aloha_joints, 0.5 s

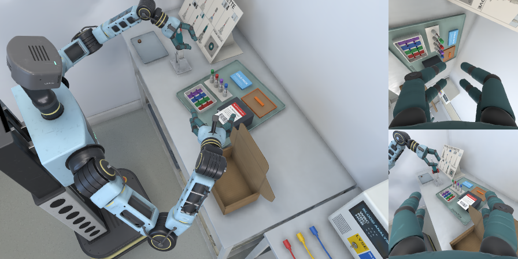R joints 26 47 18 118 96 -85 74, 477 -252 330, 55 74 -39, 78 -62 -6, 112, tips 19 -66 131, 19 66 131, -19 66 131, -19 -66 131. L joints 63 39 -37 89 -107 71 32, 643 154 256, 57 -53 -63, 79 15 59, 25, tips 19 21 131, 19 -20 131, -19 -20 131, -19 20 131. Torso joints 636. Base. Camera 139 -682 1174, 27 43 -86, 85 -53 0
[1.104, 0.683, -0.654, 1.561, -1.867, 1.246, 0.554, 0.22, 0.019, 0.021, 0.131, 0.019, -0.020, 0.131, -0.019, -0.020, 0.131, -0.019, 0.020, 0.131, 0.446, 0.819, 0.308, 2.061, 1.678, -1.483, 1.298, 1.00, 0.019, -0.066, 0.131, 0.019, 0.066, 0.131, -0.019, 0.066, 0.131, -0.019, -0.066, 0.131, 0.636, 0.000, 0.000, 0.000]

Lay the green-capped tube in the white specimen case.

[1.012, 0.572, -0.682, 1.447, -2.004, 1.215, 1.243, 0.23, 0.019, 0.020, 0.131, 0.019, -0.021, 0.131, -0.019, -0.021, 0.131, -0.019, 0.021, 0.131, 0.446, 0.819, 0.309, 2.061, 1.679, -1.483, 1.297, 1.00, 0.019, -0.066, 0.131, 0.019, 0.066, 0.131, -0.019, 0.066, 0.131, -0.019, -0.066, 0.131, 0.636, 0.000, 0.000, 0.000]
